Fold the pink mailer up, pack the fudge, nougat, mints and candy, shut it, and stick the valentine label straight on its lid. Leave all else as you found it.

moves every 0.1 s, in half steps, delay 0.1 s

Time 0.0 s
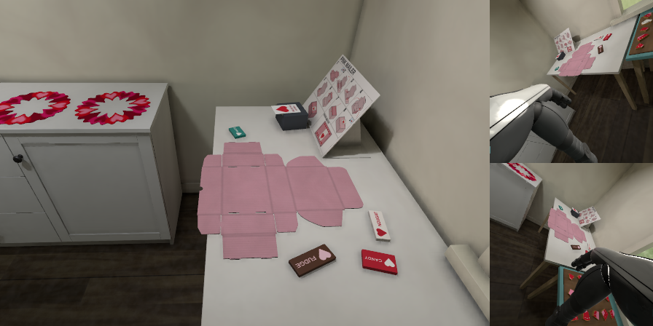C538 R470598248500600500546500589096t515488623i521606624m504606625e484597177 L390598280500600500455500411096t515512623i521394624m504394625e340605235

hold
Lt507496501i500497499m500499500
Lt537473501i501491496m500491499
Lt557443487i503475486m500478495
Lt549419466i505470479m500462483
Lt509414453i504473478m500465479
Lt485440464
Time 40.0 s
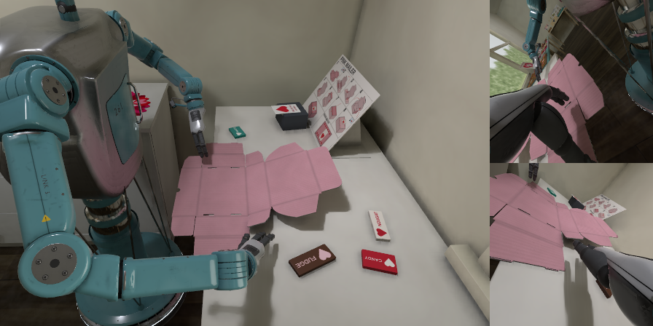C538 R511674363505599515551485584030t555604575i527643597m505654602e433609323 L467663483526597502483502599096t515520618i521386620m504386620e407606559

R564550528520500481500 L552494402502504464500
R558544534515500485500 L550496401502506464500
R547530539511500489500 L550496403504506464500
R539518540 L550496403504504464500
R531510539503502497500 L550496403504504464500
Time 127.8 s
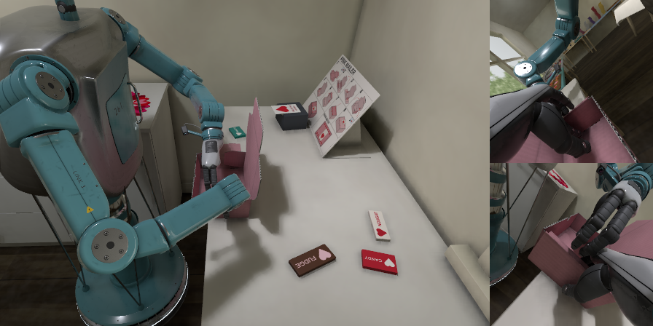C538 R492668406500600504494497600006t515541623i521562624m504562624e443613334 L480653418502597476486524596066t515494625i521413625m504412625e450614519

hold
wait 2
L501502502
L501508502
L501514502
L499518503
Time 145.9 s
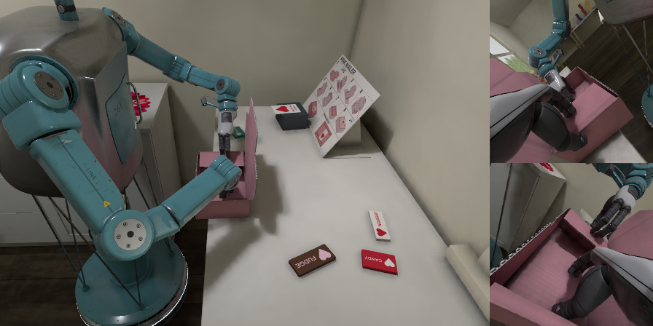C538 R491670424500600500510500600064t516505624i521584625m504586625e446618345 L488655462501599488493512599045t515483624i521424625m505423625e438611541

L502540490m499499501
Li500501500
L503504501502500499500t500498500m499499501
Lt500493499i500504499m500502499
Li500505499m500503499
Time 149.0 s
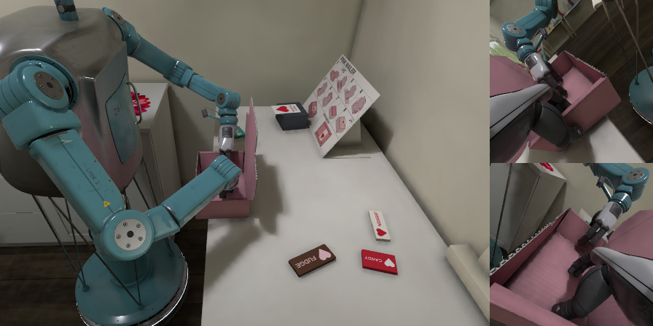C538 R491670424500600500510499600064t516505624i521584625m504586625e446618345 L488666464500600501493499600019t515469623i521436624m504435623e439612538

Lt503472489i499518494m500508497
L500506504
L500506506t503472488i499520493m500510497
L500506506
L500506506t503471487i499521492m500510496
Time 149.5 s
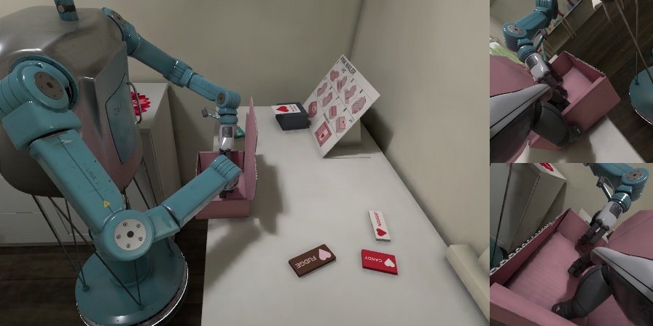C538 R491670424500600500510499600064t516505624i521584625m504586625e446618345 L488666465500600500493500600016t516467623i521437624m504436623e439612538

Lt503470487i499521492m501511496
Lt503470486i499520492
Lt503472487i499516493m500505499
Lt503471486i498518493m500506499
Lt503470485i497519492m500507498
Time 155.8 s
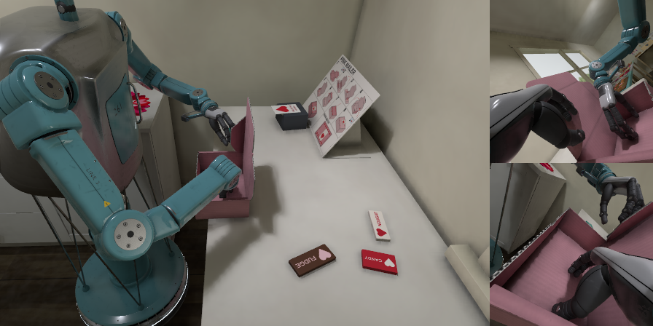C538 R490670424500600501510499600065t515505624i522584625m504586625e446618345 L492639460544568441459573554030t515476624i522430625m504432625e412615550

L541498479503486501500e604428526
L548502484503486503500e588446504
L550506485504486505500m500497501e569468489
L556508489503490503500e550490479
L557510496503494501500m500496501e532504478
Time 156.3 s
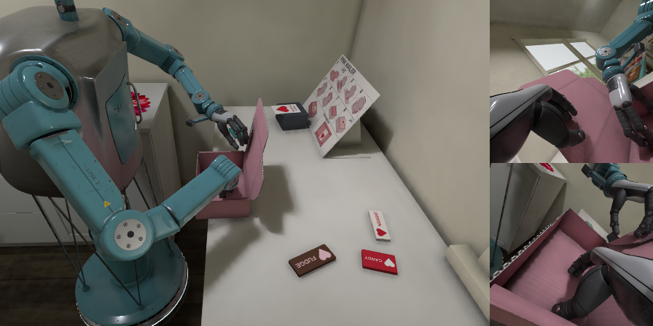C538 R491670424500600500510499600065t515506624i521584625m504586625e446618345 L502639455549570448451571550029t515476624i521431626m504432625e433604551

L538508497
L507502501500502500500
L467492514497512499500m499494502
L442486522497520497500
L445490529497518497500
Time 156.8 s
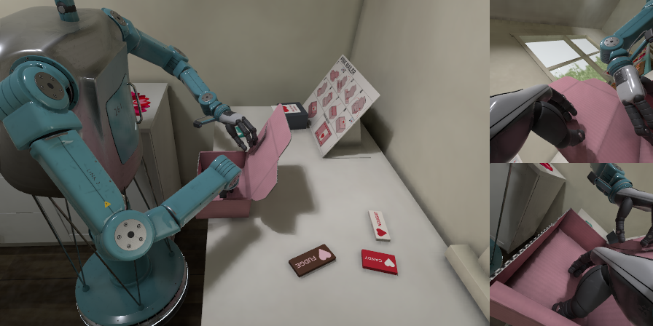C538 R491670424500600500510500599064t516506624i521584625m504587625e447618345 L504638456548569446454572552031t515476624i521431626m504429626e427607552

L459500532499514498500
L468504533497512499500
L469502535497514497500m500501500
L462504549497518497500
L458506565497524497500
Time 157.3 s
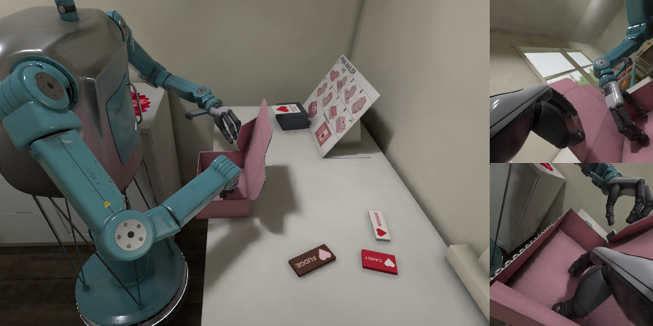C538 R491670424500600500510499599064t516506624i521584625m504587625e446618345 L494637463542567439461574555031t515476624i521431626m504428626e409618548

L469506580495526498500m500502499
L483504583495524498500
L493504557497516499500
L497502525
hold
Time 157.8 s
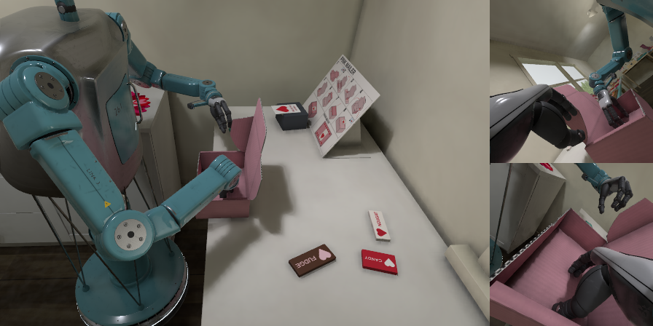C538 R491670424500600500510500599064t516506624i521584625m504587625e446618345 L487638480532564430474577558030t515476624i521431626m504430625e401618549

hold
L502502499
hold
R496514495t500505500i500498500m500495500 L498504501503498501500t500503500i500497500m500498500
R496478495t500518500i500490500m500491500 L478510505517494510500t500508500i500492500m500492500
R497436497t502533496i500480498m500486499 L454514510534488520500t500514500i500487500m500487500e477422568
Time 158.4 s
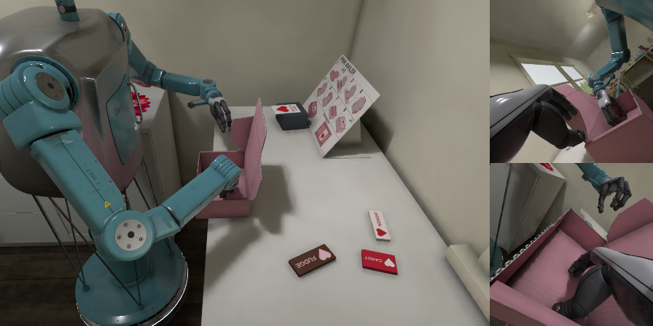C538 R490669424499600500510500600055t515512624i521582625m504583625e447618344 L485639481531568434471573562036t515479624i521427626m504427625e400616552

R500400500t503541489i499472494m500483497 L439512510542486523500t501515500i500485500m500485500e486386586
R500400496502500499500t503535487i499474493m500482496 L441512509541486524500
R504432490504500500500t498487504i501505503m500501502 L458510504529488518500
Rm500503503 L482504503t500502500
Ri501511503
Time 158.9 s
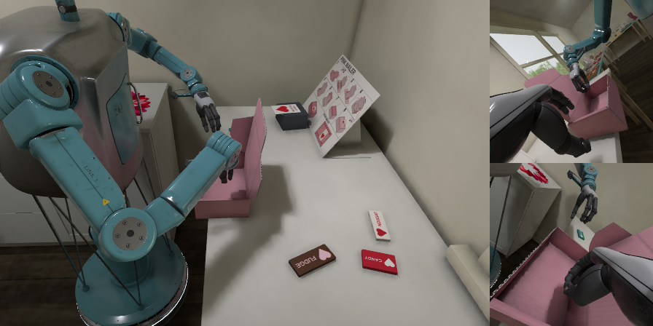C538 R491650422500600502510498599020t516533623i521566625m504570625e450613340 L473642484524588459454547575066t515493624i521413626m504413625e400592567

hold
R503496492504500500500 L498502496503500501500
R511488469516500498500 L493502488511498506500
R517482447529502497500 L488504481518496512500
R521478435537502495500 L484504478523494514500
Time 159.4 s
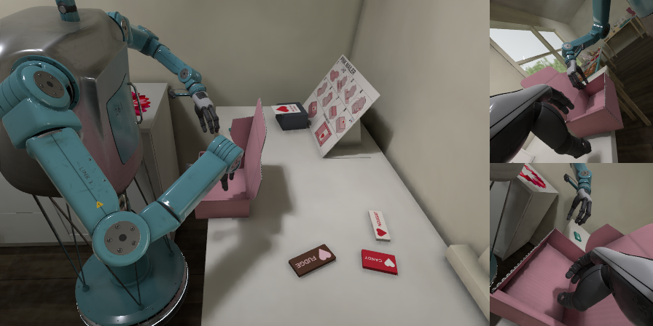C538 R493648417501599513510487599030t515524625i521570625m504569625e446611334 L472643483520592465451540578066t515494624i521413626m504412625e403591568

R523478430539502495500 L486506478524492516500
R528480423542502496500 L489506479525492513500
R532486415546502496500 L495504472525492513500
R533488413550504494500 L514502444524494516500
R534488414550504494500 L535502414522498517500
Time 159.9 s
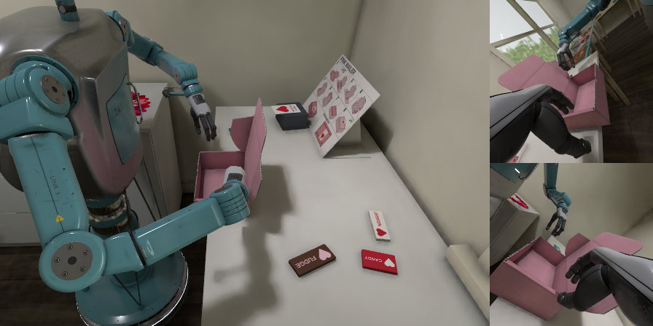C538 R499643401506589545511454588030t515524625i521570625m504569625e435610325 L469644477511598485443518580066t515494624i521413626m504412625e406600563

R534490416548502495500 L551500399521500515500
R538492425545502494500 L553502400518500512500
R551498451533502495500 L555508408512500508500
R564506477521500498500 L552520422
R568510502 L537548450
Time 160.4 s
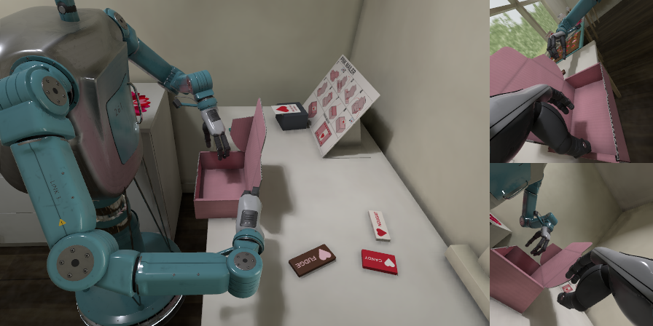C538 R512640383512565575509424564030t515524625i521570625m504569625e439615333 L483646451499600500441500581066t515494624i521413626m504412625e436619531

R557510522 L521574474
R527504543 L507594491
R501500554 L501596497
R492500538 L498580501
L498556501
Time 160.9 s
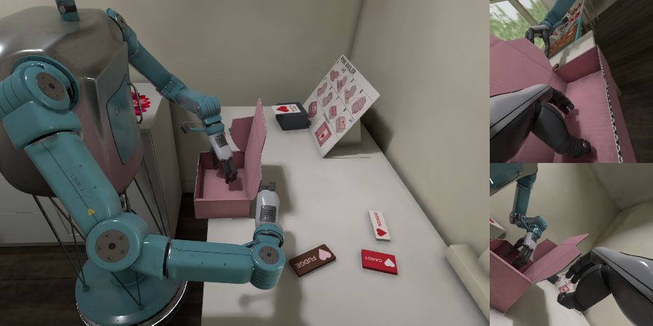C538 R518641392511565576509424564030t515524625i521570625m504569625e446616340 L486667448499600500442500581066t515494624i521413626m504412625e432625526

L498530501
L498510501
hold
Lm501500500
Li500500499
hold
Lt500499500
Lm500500501
hold
R500500500 Li500500501
hold
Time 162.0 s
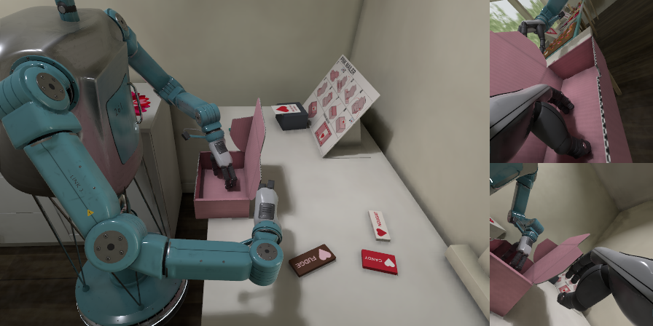C538 R518641393511565576509424564030t515524625i521570625m504569625e446616340 L486670447501600499441501581067t515494624i521413625m504413625e431625526

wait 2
L499512503t500498500
L499516503
L497518503
L497520503
Lt500497501
Lt500496501
Li500499500m500498501
Li501498499
L496522506t500495500
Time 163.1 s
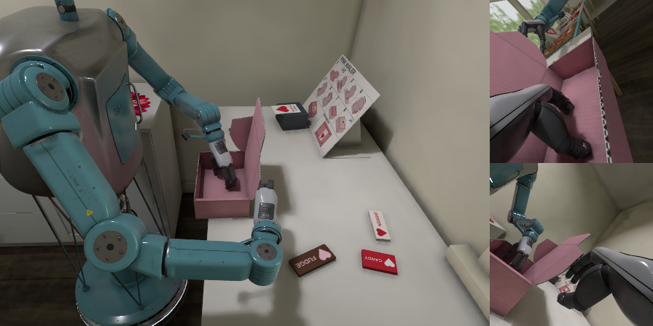C538 R518641393511565576509424564030t515524625i521570625m504569625e446616340 L486670447501600500441501581067t515495625i521414626m504414625e431625526

R494500500500502500500 Lm499497500
R462500503500506500500e447512468 Li499500500
R427500507500508500500e410518451 Lm499497501
R410500507500510500500e396514448 Lt500494500
R412498513502512499500e396508459
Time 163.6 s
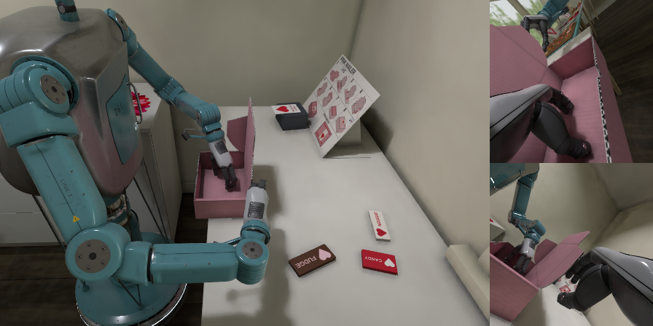C538 R511641393514565575512424564030t515524625i521569625m504569625e436618334 L486670447500600500442500581067t515495624i521412625m504413625e431625526

R423500532502516499500e401508472 L498522505m500497501
R433502552500522500500
R455500569498528501500 Lt501493501
R481496579496532502500 Lm499496501
R511492582493534505500
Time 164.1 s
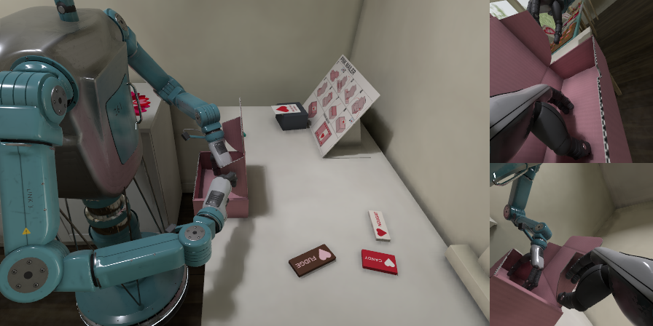C538 R493641402527566571523424561029t515524625i521568625m504569625e412620328 L486670447500600500442501581068t514495624i521412625m504413625e431625526

R534488575493534505500e544482486 Lt502493501m499496502
R542490554494524502500 Lt502493501
R539496531496516502500m500502501
R537498521498512501500e555478492 Lt502492500
R536498519498510501500m500503501e532504515 Lt501495500
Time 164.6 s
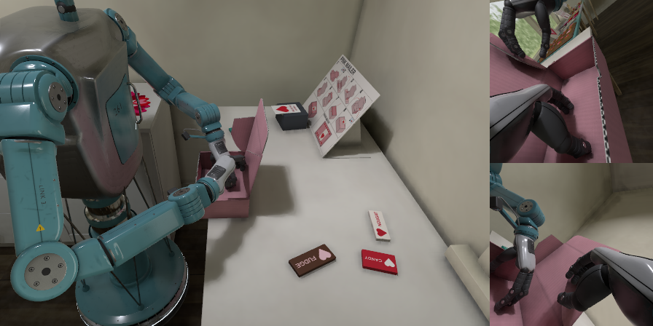C538 R500639418541570559541429557029t515524625i521569625m504567625e424615325 L486670447501600500442501581067t515494625i521412625m504413625e431625526

R546502517498508501500e524522531 Li500504500m500501500
R557510513498508501500m500504501e533516532 Lt501491500i500507501m500503500
R549510508e530506520 L497522503501500502500t500490500
Lt500493500i500502500m500502500
R492498492500496500500e506482482 Lt500496500i500499500
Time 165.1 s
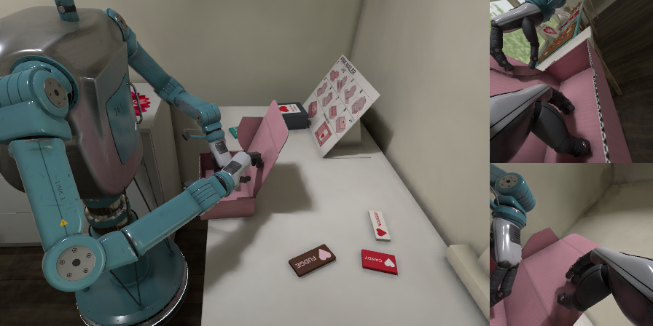C538 R511640422544571555544429555030t515524625i521569625m505569625e430618331 L486670447501600500442500581062t515492624i520417626m504414625e431625526

R470496480502490499500m499502501e486480471 Lt500497500m500499500
R459492474502488499500e457498481 Lt500498500i501498500
R451492466504484498500e431522496 Lt500499500
R447494451506478498500e421524503 Li501497500
R447498435507474497500e428514498
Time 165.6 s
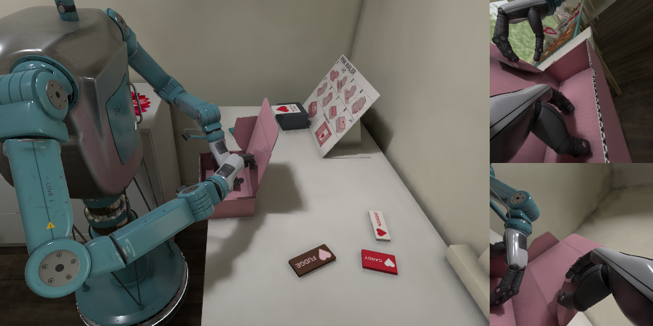C538 R501638416539569561537428558031t515524625i521569625m504571626e418618327 L486670447501600500442501581062t515492624i521417625m504414625e431625526

R453500424507472495500m500499500e445502493
R465504417507472497500e469494489 Lt500500501
R484504411506472498500
R498502427504480498500m500499499 Li500497500
R501500461502490499500 Lt501500500
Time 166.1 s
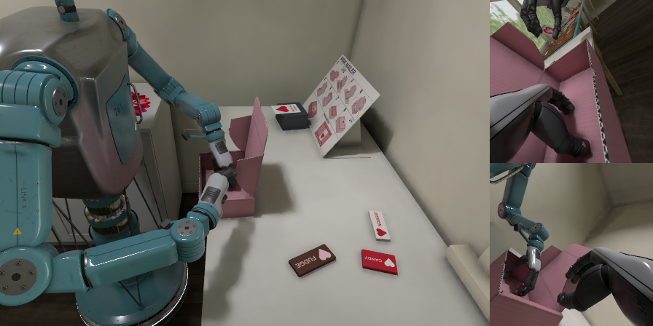C538 R492638398527565571522424561031t515524625i521569625m504570626e411618325 L486670447500600500442500581062t515492625i521416625m504414625e431625526

R500502489
hold
hold
R494504511482490503500t500499500i500501500m500501500
R485504521464478507500
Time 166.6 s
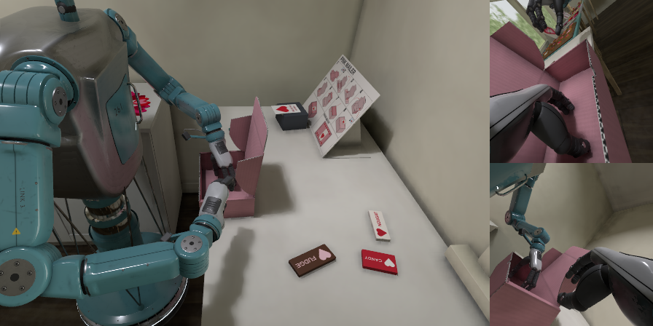C538 R491638394522567571518426565031t515524625i521570625m504569625e413616323 L486670447500600500442500581063t515492624i521416625m504414625e431625526

R482504525455474506500
R480506524455474506500
R480508526457476505500
R480508526457476505500 L496522506
R484512528457476505500
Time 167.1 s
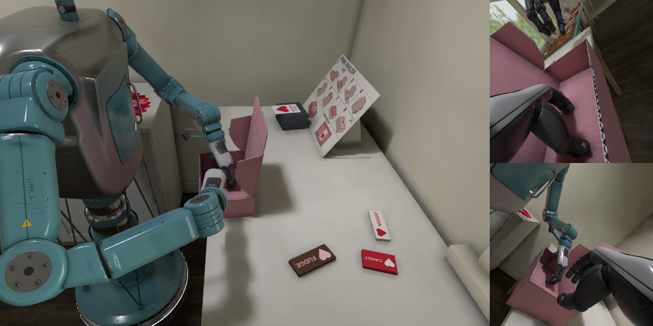C538 R485641399505591542503458591032t515523625i521570625m504570625e427605318 L486670447500600500442500581063t515492624i521416625m504414625e431625526

R489518531454476504500
R498532536455480501500
R507546536459484500500
R507554527471490499500
R506554515487494499500
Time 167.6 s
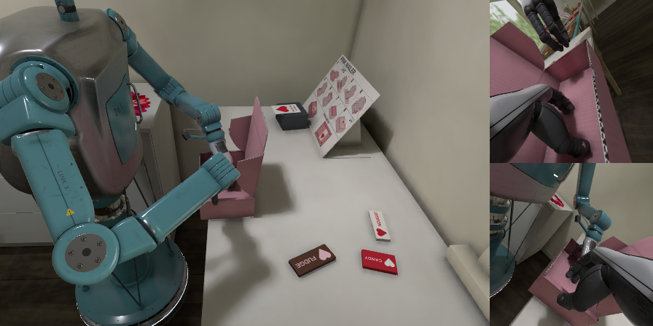C538 R484650406499600507488493599032t515523625i521570625m504570625e442608328 L486670447500600500442500581063t515492624i521416625m504414625e431625526

R502558504496498500500
R502556499
R500538500
hold
hold
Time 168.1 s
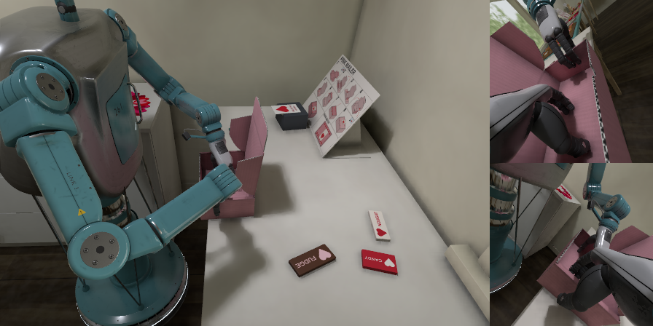C538 R484661407499600505487495599032t515523625i521570625m504570625e441611331 L486670447500600500442500581063t515492624i521415625m504414625e431625526

hold
Rt500506500i500495500m500495500 L495494504500496500500
L497466503500492500500
Rt500506500i500495500m500495500 L500440500498490501500t500502500i500499500m500499500
Rt500505500i500495500m500495500 L499430498500490500500
Rt500505500i500495500m500495500 L492432497500488500500
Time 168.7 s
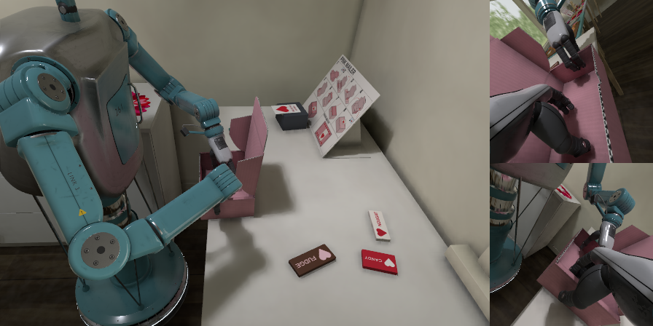C538 R485661407499600505487495599021t515529625i521565625m504565625e441611330 L486662447500600500438500578065t515493624i521413625m504413625e433625526

Rt500505500i500495500m500495500 L485434495500484500500
Rt500505500i500495500m500495500 L480436493500482500500
Rt500505500i500495500m500495500 L477440492500482500500
Rt500505500i500495500m500495500 L485462495500488500500
Rt500502499i500499499m500499499
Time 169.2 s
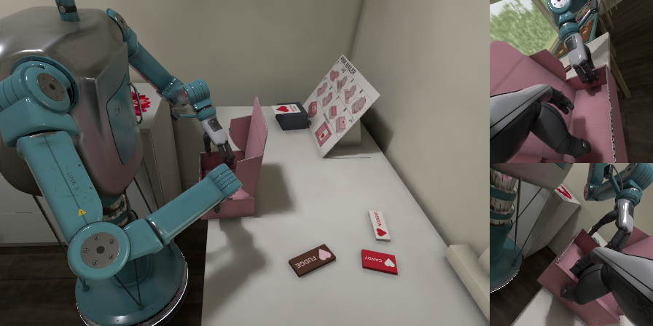C538 R485661407499600505487495599008t515535625i521558626m504558626e441611330 L481646446500600499427501569066t515494624i521413625m504412625e434625523

Rt502516494i499490496m501495497
Rt504531485i498481491m501491495
Rt505539478i498475487m501487493
Rt505537479
Rt506536480i501475487
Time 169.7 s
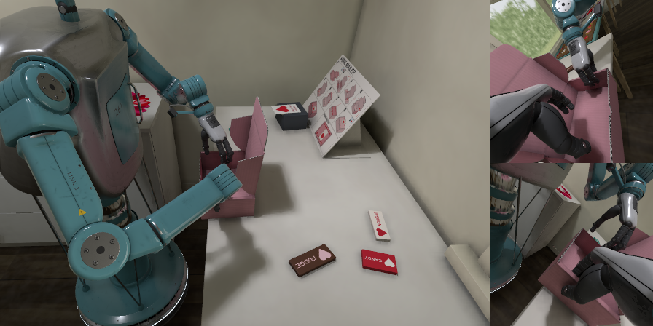C538 R485661407499600505487495599003t515539624i519557625m504557625e441611330 L481645446500600500427500568066t515494624i521413625m504412625e435625523

L497500499
hold
hold
hold
R517500521500502500500 L496496506500494500500
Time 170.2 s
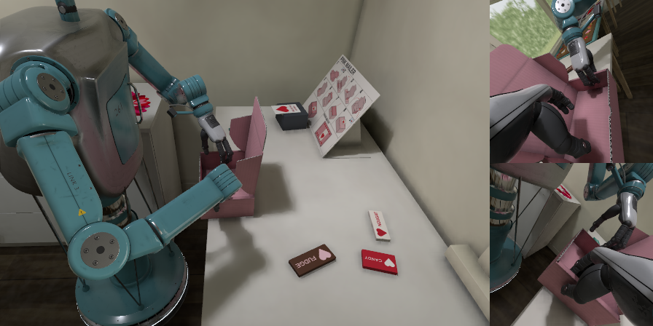C538 R485661407499600505488495599003t516539624i522556625m504557625e441611330 L481645446500600500427500568066t515494624i521413625m504412625e434625523

R535500542500504500500 L493492514500488500500
R544500553500506500500 L492490516500486500500
R541500552500506500500 L492490516500486500500
R541498550500506500500 L491492515500486500500
R543498551499508498500 L492492516501486502500
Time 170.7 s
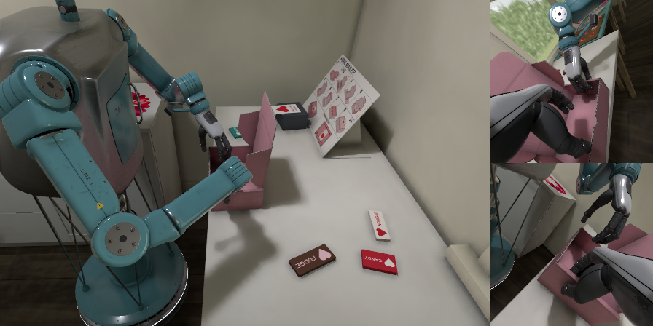C538 R493661417499600505492495599003t516539624i522556625m504557625e450614342 L479643449500600500420501560066t515494624i521413625m504412625e432626524

R543500551499508498500 L492490516500486500500
R541500552500506500500 L492490516500486500500
R541500550500506500500 L491490515500488500500
R543500551499506498500 L491490515500488500500
R543500551499508498500 L491490515500486500500
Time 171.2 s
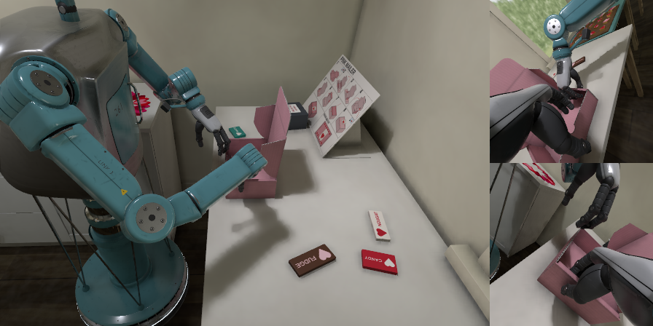C538 R504661431499600505497495600003t516539624i522556625m504557625e458614357 L477640453500600499413501550066t515494624i521413625m504412625e430626525

R540498548 L493492514500486500500
R524500531502504499500 L495494509
R509500511
hold
hold
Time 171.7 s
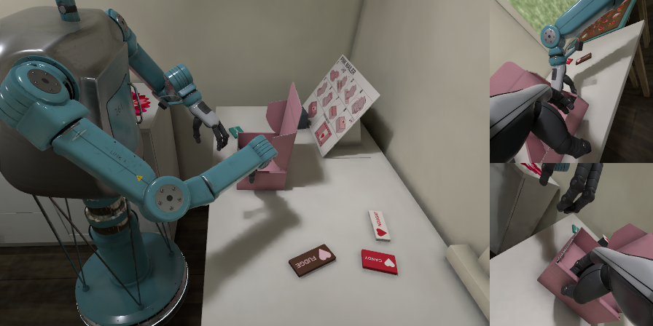C538 R511661439500600506501494600003t516539624i522556625m504557625e462613364 L476639456500600499410501544066t515494624i521413625m504412625e429627525

hold
Rt502519492i498487495m500493497
Rt500501500i500499500m500499500
Rt500499500i500501500m500501500
Rt500499500i501501500m500502500
Rt500499499i500502499m500502499
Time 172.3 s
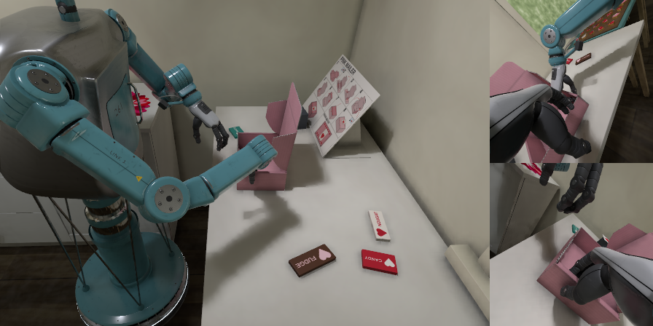C538 R511661439500600506501494600008t515536624i522558625m504559625e462613364 L476639456500600499410501544066t515494624i521413625m504412625e429627525

Rt500498500i500502500m500503500
Rt500491500i500509500m500508500
Rt500486500i500514500m500513500
Rt500483500i500517500m500516500
Rt500482500i500518500m500518500
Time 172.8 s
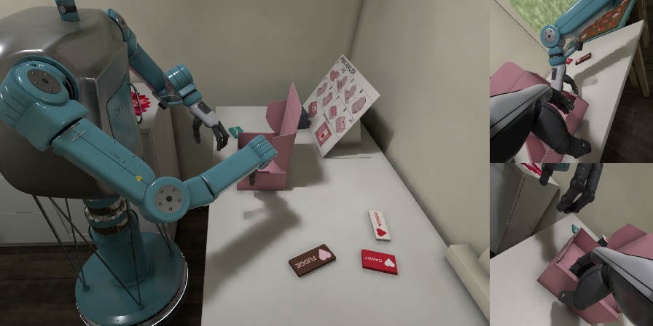C538 R511661439500600506501494600030t515525624i522570625m504570625e462613364 L476639456500600499410501544066t515494624i521413625m504412625e429627525

Rt500482500i500517500m500518500
Rt500482500i499517500m500518500
Rt500483500i499514500m500517500
Ri500510500m500510500
Ri500505500m500504500
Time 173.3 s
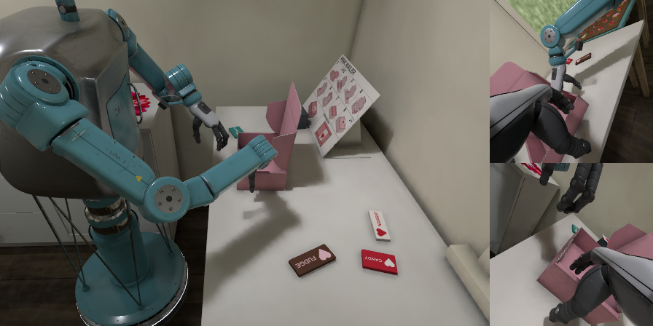C538 R511661439500600506501494600088t515495624i521598625m504599625e462613364 L476639456500600499410501544066t515494624i521413625m504412625e429627525

hold
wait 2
R500484500 L504504509499498498500
R500456500 L510512524497498493500
R497436493500506500500 L515518535495496489500
R489434483501516502500 L516518539495496487500
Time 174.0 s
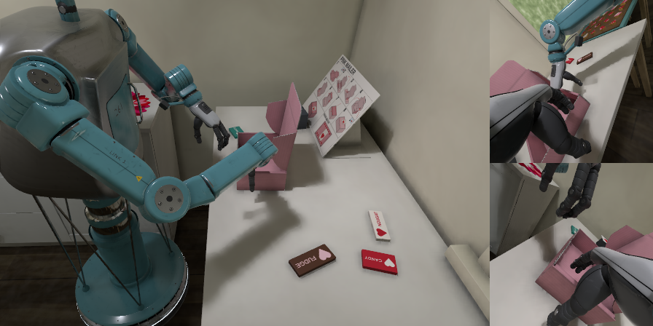C538 R511655438500600506501494600091t515494624i521600625m504600625e463611362 L477640459504600498410504543066t515494624i521413625m504412625e425626530

R480452467502532506500e485496443 L518518538495496487500
R471476451503546507500 L516516539495498487500
R469496441504554509500 L514516540495498487500
R475502441506558508500 L511514543495496487500
R487504443505558507500 L510514544495496487500e458476546
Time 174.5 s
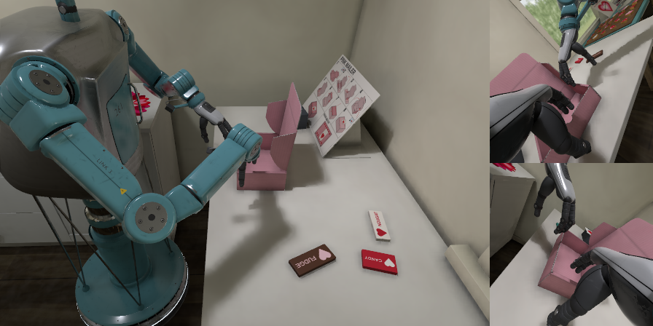C538 R505647428498600508537493593091t515494624i521600625m504600625e453613345 L482644468515599494410516540066t515494624i521413625m504412625e414623542

R500504444506558504500 L510512544495496487500e460472545
R514506444508558503500 L510510544495496487500
R525506446510558502500 L508508544496496486500
R536508446510558502500 L506510545496496486500
R544508449509558501500 L506510545495496487500
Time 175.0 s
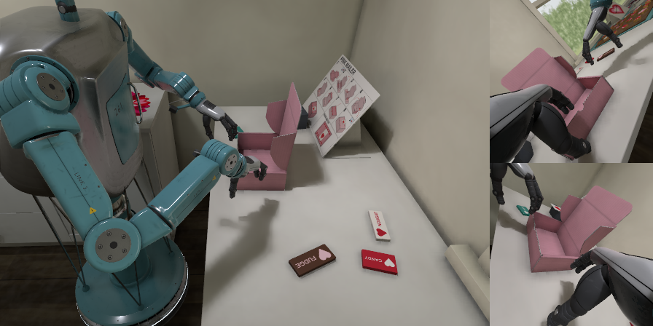C538 R508648413501599516578490561091t515494624i521600625m504600625e441617337 L484647480527596490411528536066t515494624i521413625m504412625e404616552

R546510450508558499500 L504508546495498487500
R546510450510558498500 L504506546496498486500
R548510449510558498500 L504508546496496486500
R548510449508558499500 L506508545495496487500
R549510451509558501500 L506508545495496487500
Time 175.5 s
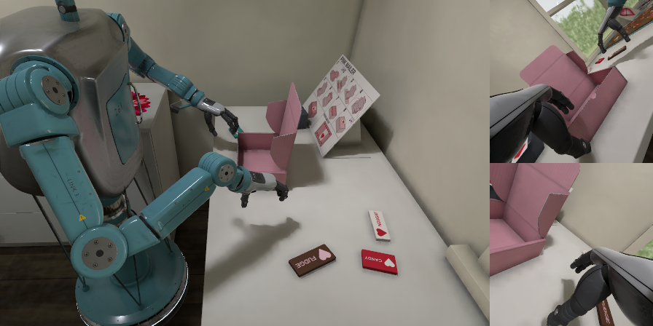C538 R520650400511597522598486513091t515494624i521600625m504600625e436623341 L486649491538592487414540532066t515494624i521413625m504412625e394609557

R549510451511558500500 L506508545496496486500
R549510451510558498500 L506508545496496486500
R549510451508558499500 L506508545495496487500
R550510453508558499500 L504508546495496487500
R550508453508558499500 L504508546495496487500
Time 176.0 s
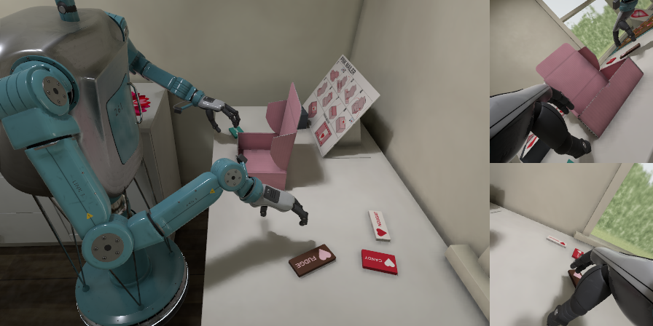C538 R533652387523595522591487461091t515494624i521600625m504600625e437628352 L488650503549586484419551527066t515494624i521413625m504412625e385608557

R548508454508558499500 L504508546496496486500
R548510454509558501500 L505508543496496486500
R551510455509558501500 L505508543496496486500
R551508455508558499500e555476544 L506508545495496487500
R540506466506546500500e548474526 L504508535496498491500
